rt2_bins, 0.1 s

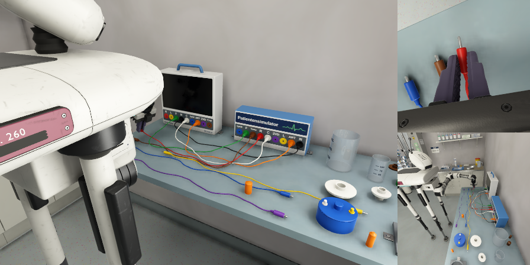R 700 348 49, 7 41 -91, 99 -17 0, 10. Base. Camera -103 -472 535, 77 47 -42, 51 -86 -2

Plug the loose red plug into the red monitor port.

0 134 128 132 128 128 114 255 128 128 128
